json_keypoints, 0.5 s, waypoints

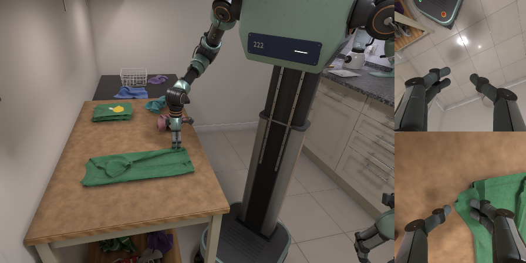R 204 -371 27, 2 2 -100, 65 76 3, 33, tips 0 -26 146, 12 25 147, -12 24 147. L 365 412 153, 0 0 -100, -41 91 0, 35, tips 0 27 145, 12 -26 147, -12 -26 146. Base. Camera 868 273 632, -68 -53 -50, -64 77 5
{"right": {"points": [201.9, -373.3, 146.8, 187.0, -391.4, 26.1, 221.5, -350.7, 27.5], "thumb": [0.0, -25.9, 145.8], "index": [11.5, 24.6, 147.0], "middle": [-11.5, 24.5, 146.7]}, "left": {"points": [365.5, 411.5, 272.9, 354.1, 437.1, 152.9, 376.5, 386.4, 152.8], "thumb": [0.0, 26.7, 145.2], "index": [11.5, -26.0, 146.8], "middle": [-11.5, -25.6, 146.3]}, "base": [0.0, 0.0, 0.000]}

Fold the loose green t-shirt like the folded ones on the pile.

{"right": {"points": [202.3, -373.1, 140.0, 187.5, -391.2, 19.4, 221.9, -350.6, 20.8], "thumb": [0.0, -25.8, 145.8], "index": [11.5, 24.9, 147.0], "middle": [-11.5, 24.8, 146.7]}, "left": {"points": [365.5, 411.9, 272.7, 354.1, 437.4, 152.8, 376.5, 386.7, 152.6], "thumb": [0.0, 26.8, 145.2], "index": [11.5, -26.0, 146.7], "middle": [-11.5, -25.7, 146.2]}}
